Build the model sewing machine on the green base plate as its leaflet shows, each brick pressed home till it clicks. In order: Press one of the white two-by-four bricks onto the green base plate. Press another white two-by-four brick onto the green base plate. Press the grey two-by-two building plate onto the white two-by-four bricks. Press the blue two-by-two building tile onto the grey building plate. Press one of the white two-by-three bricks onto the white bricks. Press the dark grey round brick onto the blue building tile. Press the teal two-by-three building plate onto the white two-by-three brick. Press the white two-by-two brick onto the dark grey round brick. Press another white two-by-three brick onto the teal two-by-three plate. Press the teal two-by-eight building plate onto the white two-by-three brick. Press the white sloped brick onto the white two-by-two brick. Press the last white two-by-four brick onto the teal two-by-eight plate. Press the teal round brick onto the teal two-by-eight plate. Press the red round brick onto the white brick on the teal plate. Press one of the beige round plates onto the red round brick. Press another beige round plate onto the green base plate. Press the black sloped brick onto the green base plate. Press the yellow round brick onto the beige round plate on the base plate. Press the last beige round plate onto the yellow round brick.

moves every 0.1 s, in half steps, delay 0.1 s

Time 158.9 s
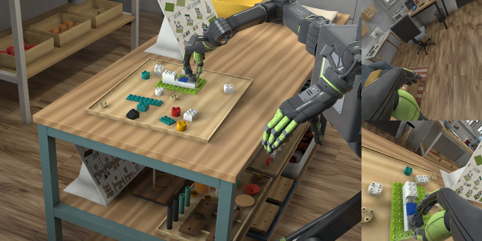C529 R517708724498600499440500580033t514522624i524570626m506571625r490543556l478542551e595653749 L565654516500600500598500520096t515512623i521394624m504394625r487393622l472396602e651636488

R500482500t501498500r500498507l500499503
Rr500500504l500499502
R498498501r500500502l500500502
Rr500500502
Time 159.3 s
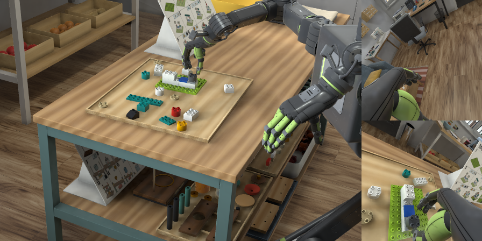C529 R517704724498600499440500580041t515519624i524575626m506575625r490541563l478540555e595653749 L565654516500600500598500520096t515512623i521394624m504394625r487393622l472396602e651636488

Rl500500502
Rt500496501i499505501m500496498
Rt500487501i497515501m499481487r500499502l500500502
Rt500477500i494522500m499473471
Rt500474498i493521498m500475457
